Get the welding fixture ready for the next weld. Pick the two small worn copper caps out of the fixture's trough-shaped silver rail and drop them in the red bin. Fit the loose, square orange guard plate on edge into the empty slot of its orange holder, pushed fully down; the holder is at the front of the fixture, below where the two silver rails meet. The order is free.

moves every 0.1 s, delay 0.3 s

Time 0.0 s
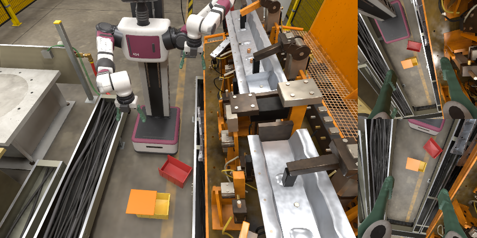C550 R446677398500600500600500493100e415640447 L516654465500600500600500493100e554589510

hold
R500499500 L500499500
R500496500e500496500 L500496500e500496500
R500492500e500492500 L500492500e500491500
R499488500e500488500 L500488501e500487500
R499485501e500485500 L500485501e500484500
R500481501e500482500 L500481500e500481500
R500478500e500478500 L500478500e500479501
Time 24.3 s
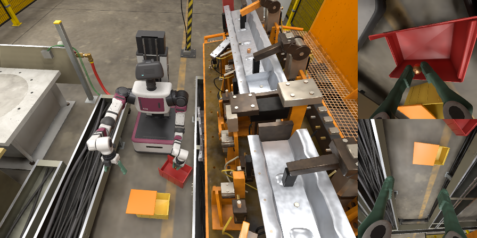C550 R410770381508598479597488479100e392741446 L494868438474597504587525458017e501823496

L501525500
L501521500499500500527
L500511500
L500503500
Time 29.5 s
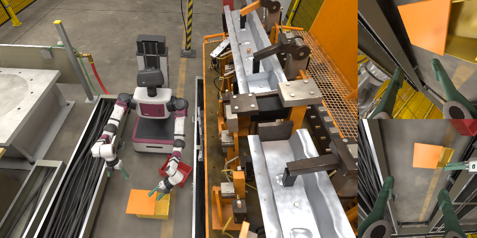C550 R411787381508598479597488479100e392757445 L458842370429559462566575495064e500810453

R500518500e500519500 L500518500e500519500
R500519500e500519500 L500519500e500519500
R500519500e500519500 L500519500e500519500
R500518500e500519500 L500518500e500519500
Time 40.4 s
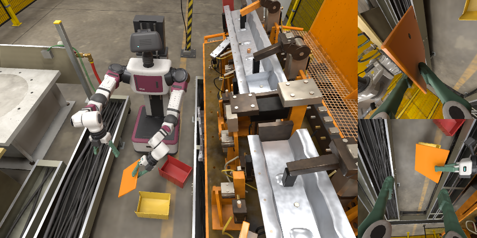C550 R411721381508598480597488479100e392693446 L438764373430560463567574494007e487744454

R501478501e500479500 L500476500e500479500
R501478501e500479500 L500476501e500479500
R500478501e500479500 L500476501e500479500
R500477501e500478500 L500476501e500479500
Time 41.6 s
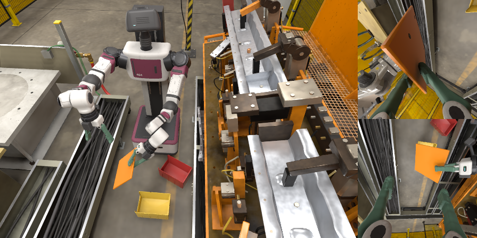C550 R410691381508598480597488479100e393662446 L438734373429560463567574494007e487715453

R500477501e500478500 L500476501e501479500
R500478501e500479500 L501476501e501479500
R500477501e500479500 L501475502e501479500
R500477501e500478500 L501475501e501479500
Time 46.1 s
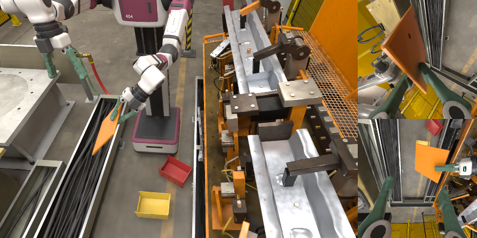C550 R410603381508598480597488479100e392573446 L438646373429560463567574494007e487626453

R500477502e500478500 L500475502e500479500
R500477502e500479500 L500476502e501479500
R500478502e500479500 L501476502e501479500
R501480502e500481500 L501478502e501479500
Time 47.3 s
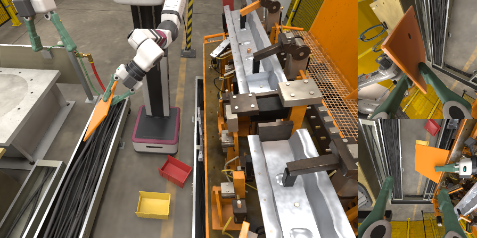C550 R410580381508598480597488479100e392550446 L438623373429560462567574494007e487602454

L510502504500500498500
L521508508501500494500
L531515511502501491500
L538519513502501488500
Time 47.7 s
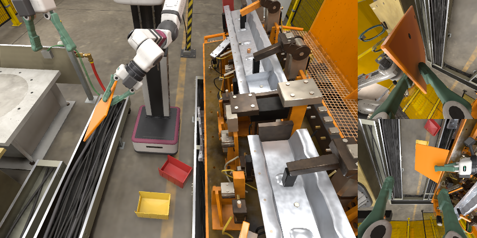C550 R410580380508598480597488479100e392550446 L438623373430561463567574494007e487602454

L543522515502500486500
L543523516501500485500
L541523516501500484500
L540521517501500484500
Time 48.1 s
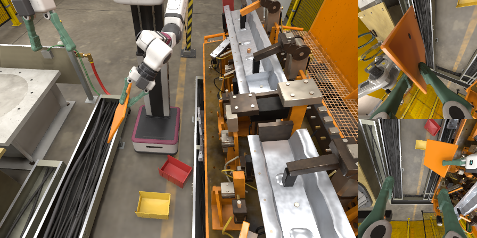C550 R410579381508598480597488479100e392550446 L453632378442574466579561496007e491606456

L540520518500500484500
L539520518500500484500
L538520519500500484500
L538519519499499484500
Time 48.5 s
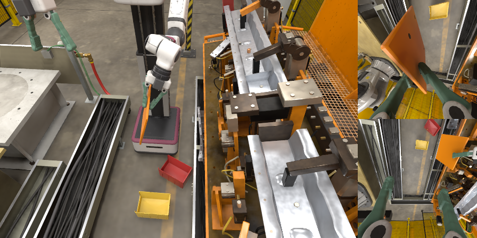C550 R411579381508598480597488479100e392550446 L471642385462586467592539497007e494612461

R500499502 L537518520499499483500
L537517520499499483500
L536516521498499483500
L535516522497499483500
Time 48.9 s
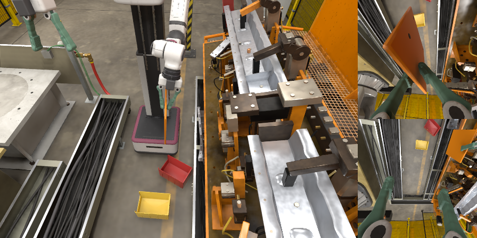C550 R411579381508598480597488479100e392550446 L487652393485593466599515497007e496619469

L535515523497499483500
L534515524497499483500
L534515526497499483500
L534514529497499483500
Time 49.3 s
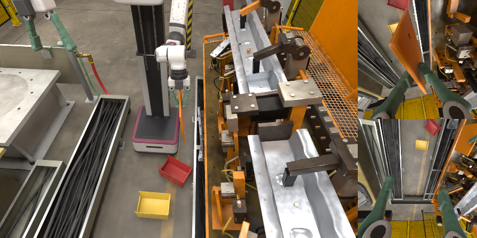C550 R411579381508598480597488479100e392550446 L503661403509593463599490499007e495626480

L533513530496499485500
L531513531497499487500
L524510527498499491500
L516505520499500495500
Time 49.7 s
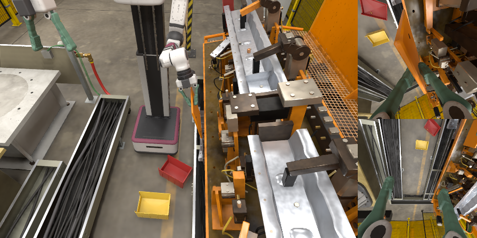C550 R411579381508598480597488479100e392550446 L518668415531586459594466501007e494631495

L508501510
L502499504
hold
L499497501500499498500
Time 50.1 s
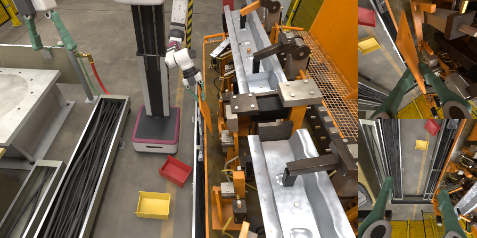C550 R411579381508598479597488479100e392550446 L527673425540581457590457502007e496633508

L499497501
L499497501499500498500
hold
hold
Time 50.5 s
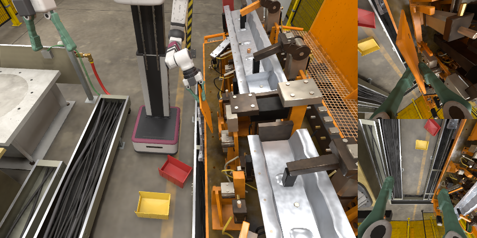C550 R411579381508598480597488479100e392550446 L527673425541581457590456503007e496633508

hold
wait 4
L507494501500501500500
L516492499501501501500
L521491499501501501500
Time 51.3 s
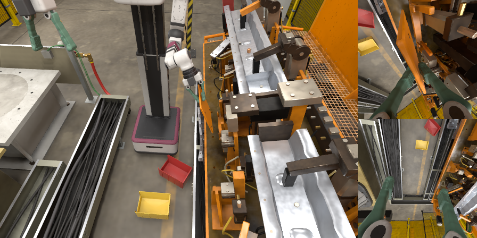C550 R411579381508598479597488479100e392550446 L527673425542580457589455503007e495633508

L521491498501502501500
L518493499
L513493500
L510494501
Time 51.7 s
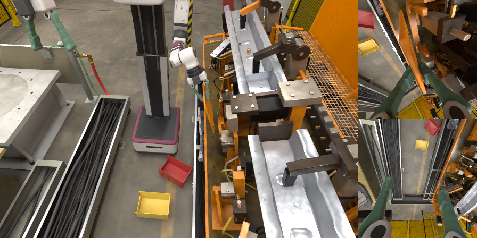C550 R411579381508598479597488479100e392550446 L533671425539582457590457501007e502634507

L509495500
L509496500
L508498500
L507502501
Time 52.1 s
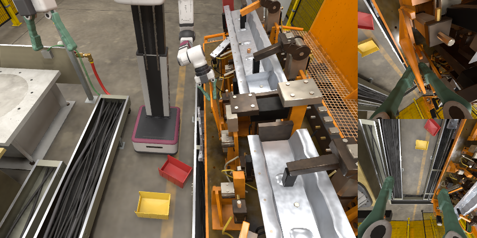C550 R411579381508598479597488479100e392550446 L540669424537582457591458499007e510634507

L504505501
L501502501
L499498501
hold
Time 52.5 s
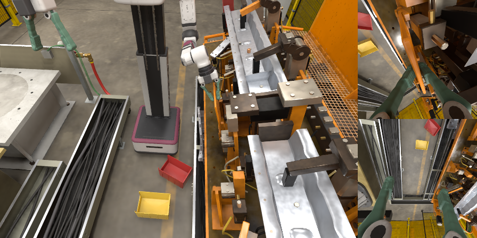C550 R411579381508598479597488479100e392550446 L543670424537582457591458499007e514633507

hold
hold
L500500501
L501502501500500500500
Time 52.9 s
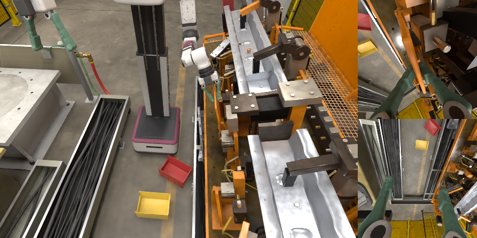C550 R411579381508598479597488479100e392550446 L544671424538582458591458499007e514633507

L501502501
L501502501
L500503501
L500503501
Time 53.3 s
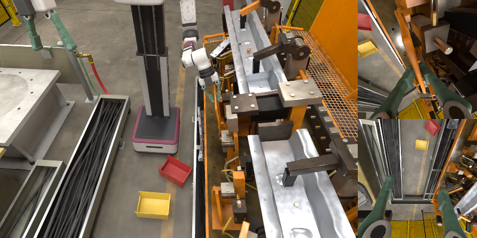C550 R411579381508598479597488479100e392550446 L544672424537583458591459499007e515633507

L500502501
L501502501
L501503501
L500503501
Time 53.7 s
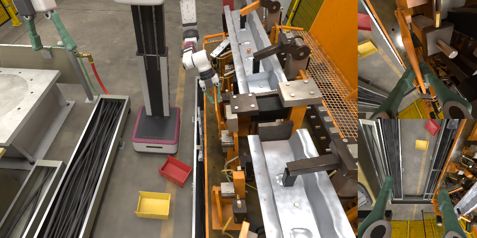C550 R411579381508598479597488479100e392550446 L545675424537583458591459499007e515633507

L500503501
L500502501
L500502501
L501503501
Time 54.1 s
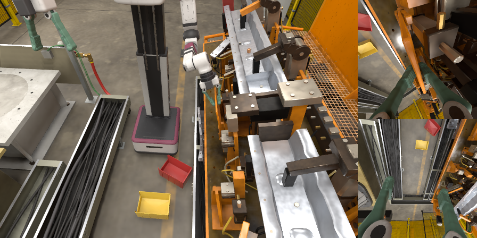C550 R411579381508598479597488479100e392550446 L545677424537583458591458499007e515633507

L501503501
L500502501
L500502502
L500502502
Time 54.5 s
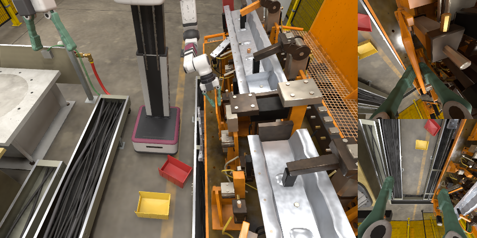C550 R411579381508598479597488479100e392550446 L546680423537583458591459499007e515633507

L501503501
L501505501
L502508501
L503510501
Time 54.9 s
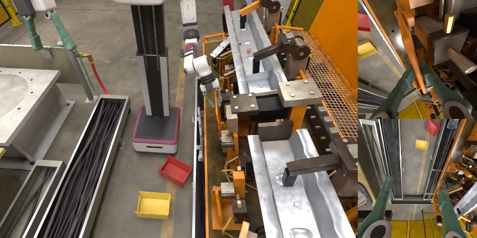C550 R410579381508598479597488479100e392550446 L546681423538582457591458499007e515633507

L502500500
L502499500
hold
R500499501
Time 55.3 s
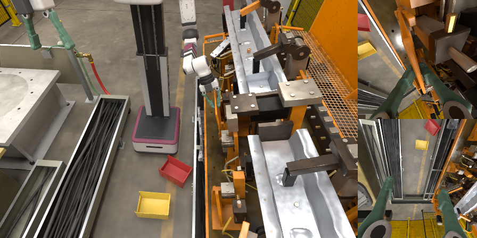C550 R409579382508597479597487479100e392550446 L546681424538582457591458499007e515633506

L500500501
hold
R500500500 L500502501500500500519
L500502502
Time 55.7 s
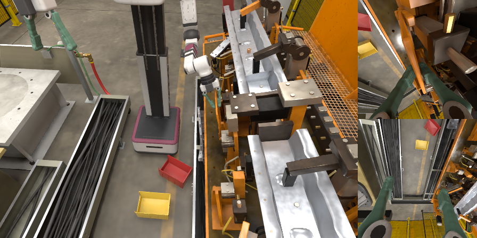C550 R411579381508598479597488479100e392550446 L546681423537583457591459499007e516633507

L499502502
hold
hold
hold
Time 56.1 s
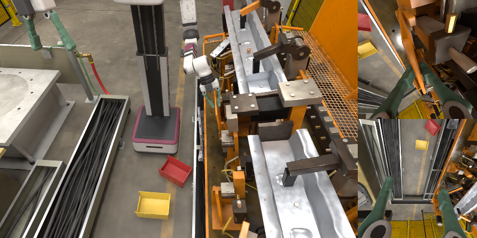C550 R410579381508598479597488479100e392550446 L546681424537582457591459499010e515633507

hold
hold
hold
hold
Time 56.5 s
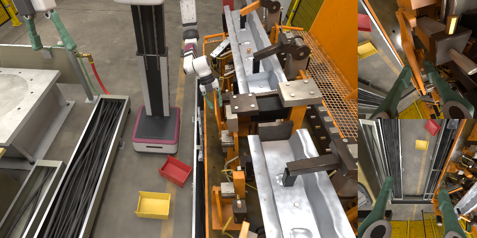C550 R411579381508598479597488479100e392550446 L546682424537582457591459499026e515633507

hold
hold
L500500499
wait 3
L496487501
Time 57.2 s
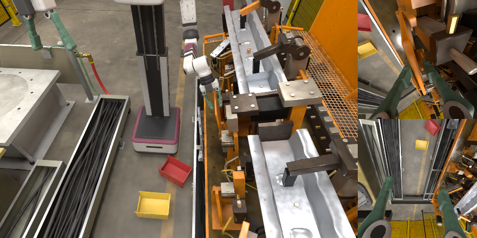C550 R411579381508598479597488479100e392550446 L546682424537582457591459499026e515633507

L491474502
L487465506501501500500
L486462512502503499514
L489473528504507497500
L496485544507512495500
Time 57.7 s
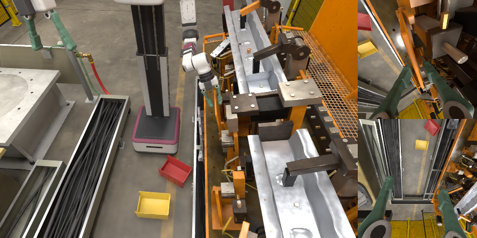C550 R411579381508598479597488479100e392550446 L544676424537582457591459499026e514633507

L504490551510513494500
L509492553512513494500
L514493552514512494500
L518492549515510495500
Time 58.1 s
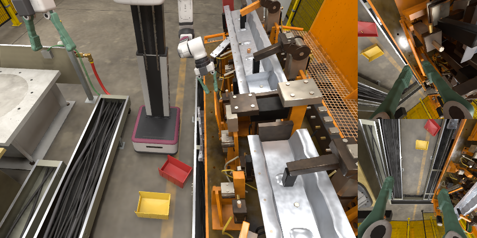C550 R410579381508598480597488479100e392550446 L539664435536584458589455487028e509634516

L522492546516508495500
L525492544517508495500
L527492542518507496500
L530492541518505496500
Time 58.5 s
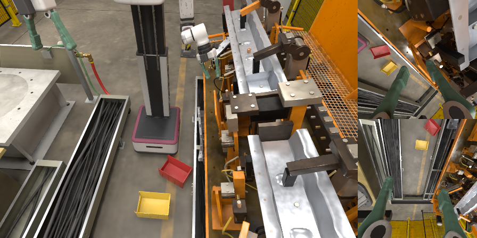C550 R411579381508598479597488479100e392550446 L544660458536588469581454463040e513632531

L533492539518505495500
L534492537519505495500
L536491535519503496500
L539491534518503496500
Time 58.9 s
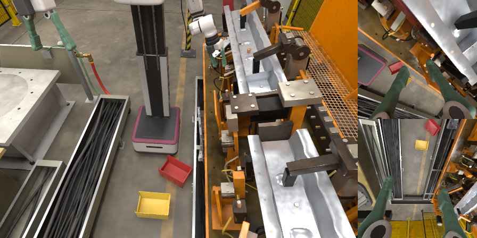C550 R410579381508598479597488479100e392550446 L555657477539591488573462443040e531624542

L542492532518503496500
L544492530517502496500
L545492526515501497500
L544494522512501497500
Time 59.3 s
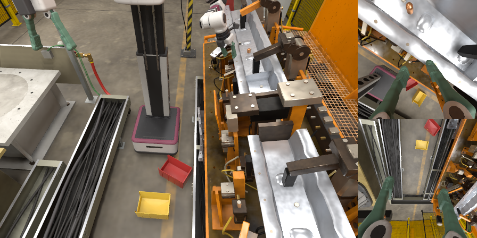C550 R411579381508598479597488479100e392550446 L570653494544589512567476430040e555602548

L536496515508501498500
L526497508504501499500
L514498504
hold
